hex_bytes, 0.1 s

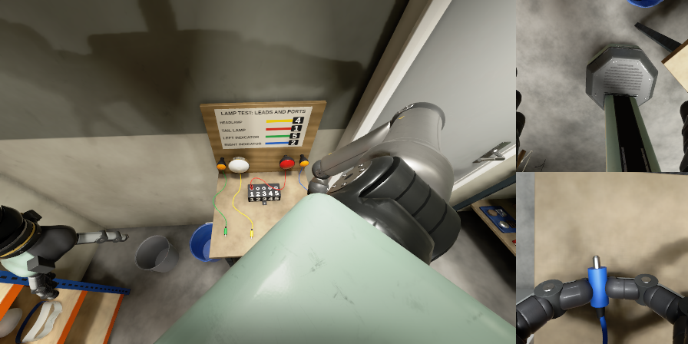R 239 785 287, 1 94 -35, -98 -6 -17, 7, tips 0 -16 128, 23 84 143, 0 9 130, -23 97 133. L -404 449 88, 0 100 0, 73 0 69, 126, tips 0 76 145, 23 -74 147, 0 -74 147, -23 -74 147. Base. Head -43 52. Camera 1633, 0 79 62, 100 0 0

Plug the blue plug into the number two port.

7B987F7507D1749781FFF8007D981A80080080080083A82D8007E7809800800800800800800000800800800800800800800800800800800800800800800800800
